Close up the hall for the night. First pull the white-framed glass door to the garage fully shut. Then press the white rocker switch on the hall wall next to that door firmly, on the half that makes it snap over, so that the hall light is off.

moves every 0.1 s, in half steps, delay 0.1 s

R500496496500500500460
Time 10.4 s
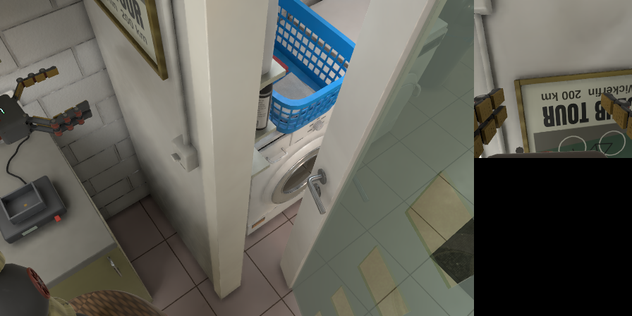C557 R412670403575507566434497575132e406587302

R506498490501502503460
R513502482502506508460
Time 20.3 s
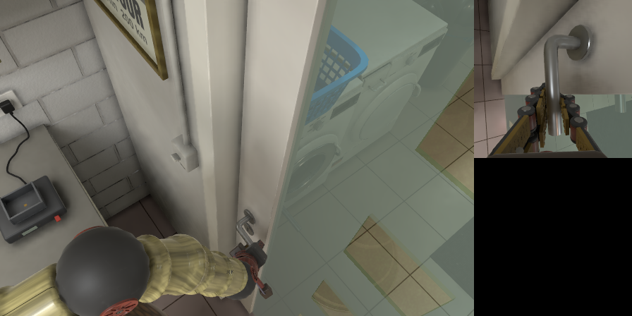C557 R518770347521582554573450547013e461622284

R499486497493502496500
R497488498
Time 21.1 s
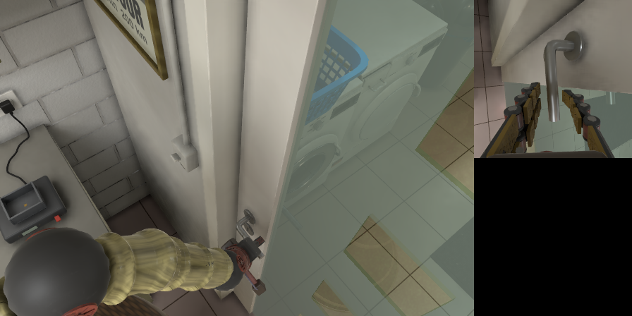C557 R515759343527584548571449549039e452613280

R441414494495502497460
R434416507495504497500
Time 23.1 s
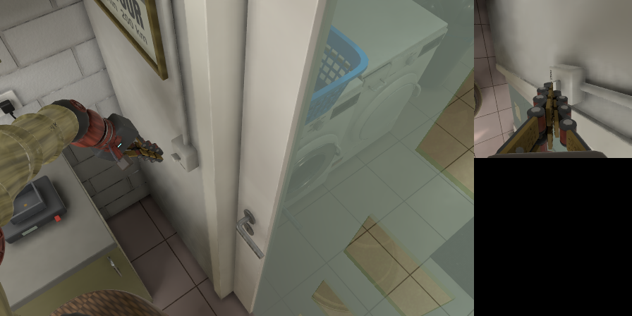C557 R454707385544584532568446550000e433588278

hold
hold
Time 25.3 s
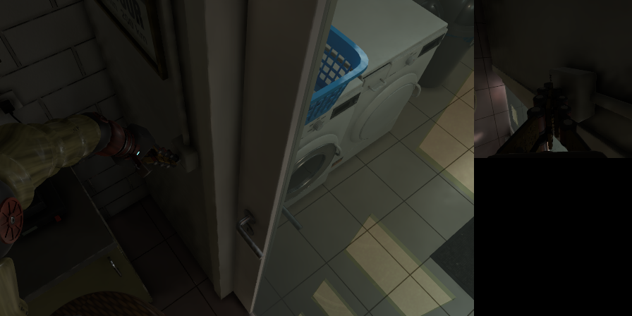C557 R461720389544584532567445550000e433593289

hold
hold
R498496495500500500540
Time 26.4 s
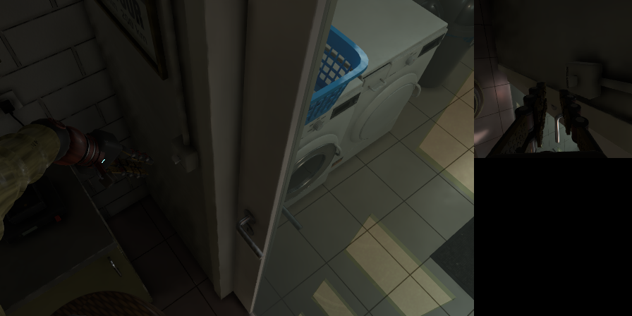C557 R444709377544583533567445550025e433589273

R476488477499502502540
R487492486499502502540
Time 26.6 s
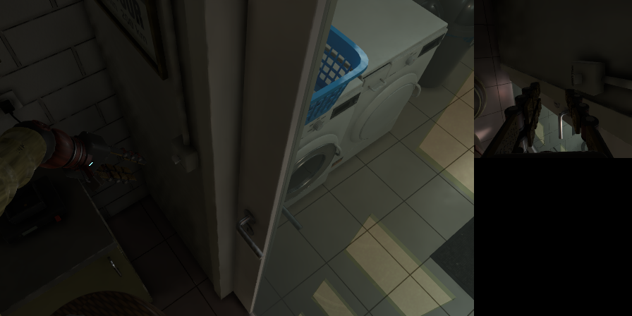C557 R440707374544583533567445550043e434588270

R497494494500500500540
R500496496500500500540
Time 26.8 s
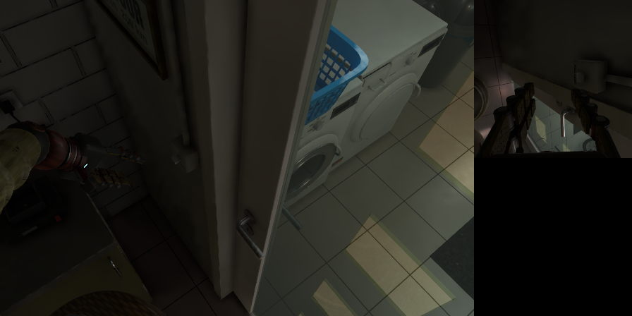C557 R439707373544584533567445549061e434588269

R500496496500500500540
R499496497500500500540
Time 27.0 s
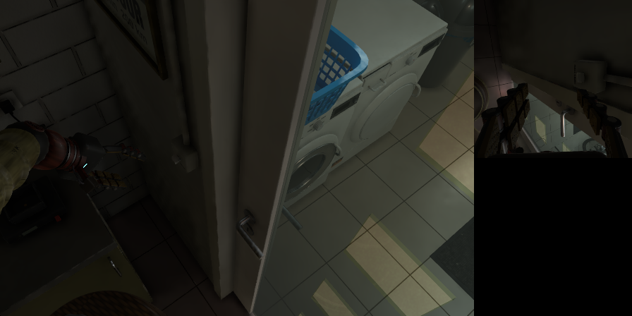C557 R439707373544583533567445549078e434588269

R501496498500500500540
R502498497500500500536
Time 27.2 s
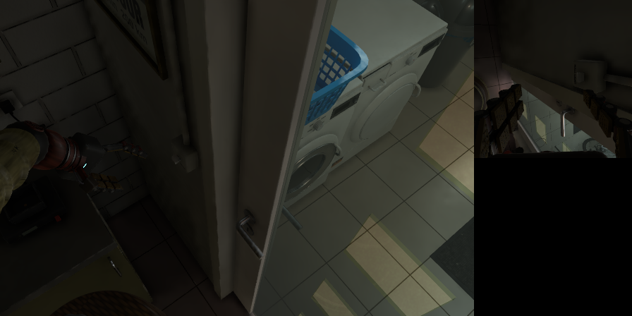C557 R438707373544583532567445550096e434588269

hold
hold
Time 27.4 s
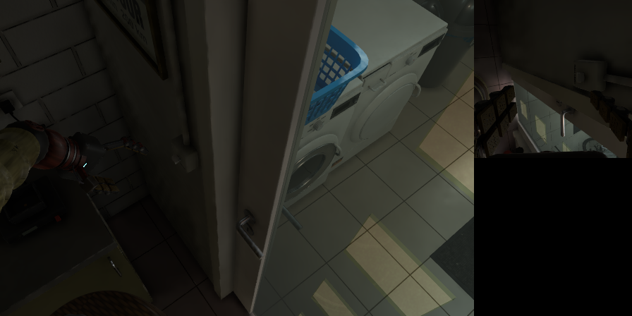C557 R439707373544584532567445550114e434588269

hold
hold
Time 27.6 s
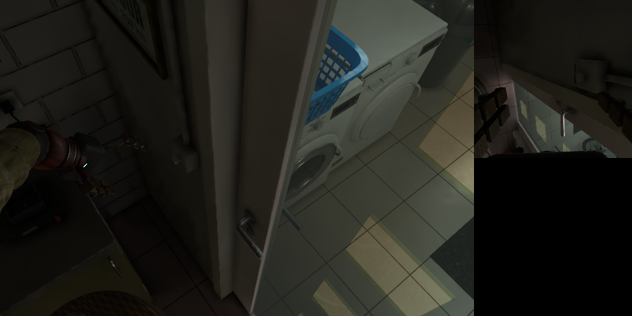C557 R439707373544584532567445550131e434588269

hold
hold
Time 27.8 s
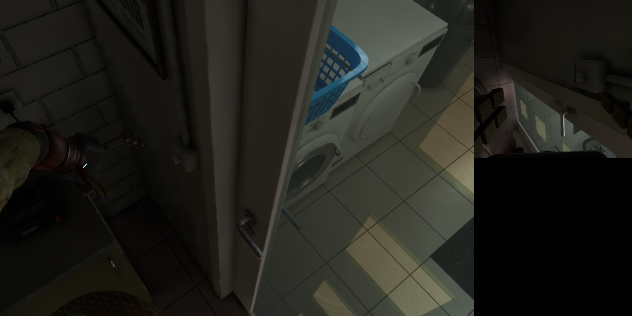C557 R439707373544584532567445550132e434588269

hold
hold
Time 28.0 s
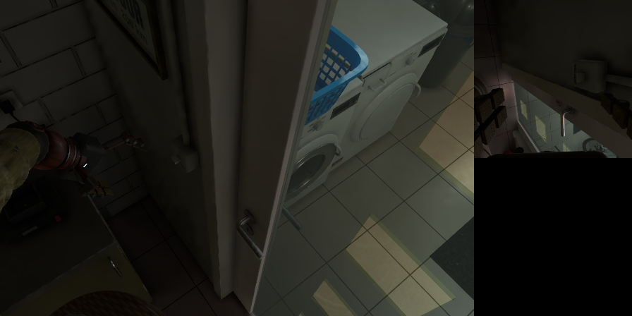C557 R439707373544584532567445550132e434588269

hold
hold
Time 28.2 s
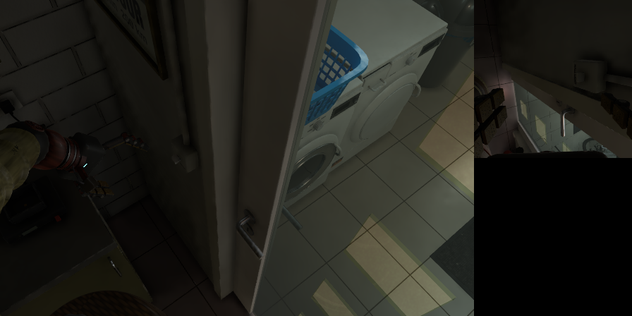C557 R439707373544584532567445550132e434588269

hold
hold
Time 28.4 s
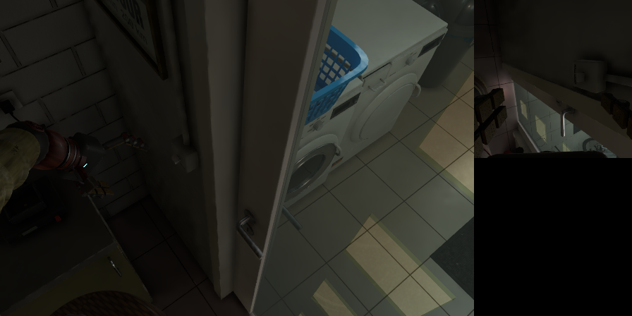C557 R439707373544584532567445550132e434588269

done
